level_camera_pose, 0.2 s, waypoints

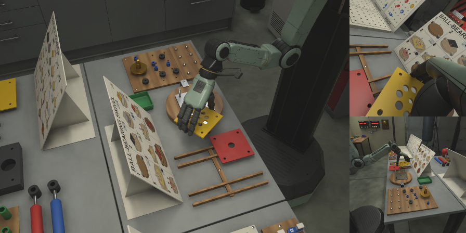R 79 974 844, 3 100 -3, -61 -1 -79, 115, tips 19 -14 146, 27 131 146, 5 128 149, -16 130 144. Base. Camera 1071, -1 75 66, 100 2 0
R520743461503600497439499421115t500500500i500500500m500500500r500500500 B500500500

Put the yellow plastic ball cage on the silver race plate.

R519744471502600498428500431109t497534503i500475506m500486502r501493502
